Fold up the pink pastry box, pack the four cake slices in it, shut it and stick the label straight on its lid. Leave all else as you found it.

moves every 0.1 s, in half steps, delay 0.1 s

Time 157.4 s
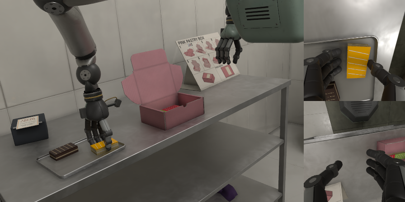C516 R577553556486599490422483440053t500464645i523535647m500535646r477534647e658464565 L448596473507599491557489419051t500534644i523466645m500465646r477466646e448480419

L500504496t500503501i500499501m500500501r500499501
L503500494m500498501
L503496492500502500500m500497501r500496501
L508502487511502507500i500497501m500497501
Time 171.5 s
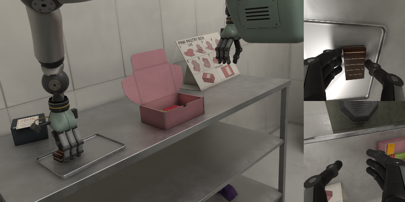C516 R577553556486599490422483440053t500464645i523535647m500535646r477534647e658464565 L419595464492599509431488572045t500529644i523467646m500467646r477467646e448479401

L500494498500500500500
L496500502491500491500i500497501
L493506505482500484500
L497504508487500489500
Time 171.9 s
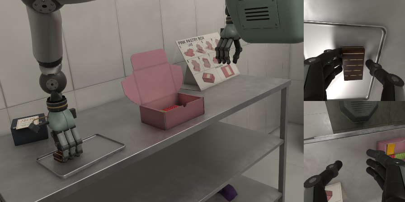C516 R577553556486599490422483440053t500464645i523535647m500535646r477534647e658464565 L418596464498600502431497572052t500535645i523465647m500465647r477465647e447480408

hold
L502500498500500500500i500500499
hold
hold
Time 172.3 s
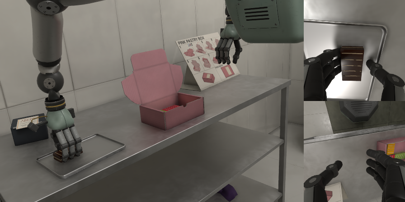C516 R577553556486599490422483440053t500464645i523535647m500535646r477534647e658464565 L418596465500600500431500572053t500536645i523465646m500465647r477465647e447480411

L502500496500498500500
L503500494t500498500i500501500m500502499r500502499
L503498494500498500500t500495501i500504501m500505500r500505500
Lt500495500m500505500r500505500
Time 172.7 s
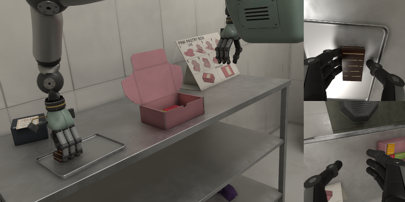C516 R577553556486599490422483440053t500464645i523535647m500535646r477534647e658464565 L419596464500600500430500572050t500535645i523466646m500467646r477467646e447480410

Lt500495500i500505500m500505500r500505500
Lt500495500i500505500m500505500r500505500
Lt500499500i500501500m500501500r500501500
Lt500497500i500501500m500501500r500501500
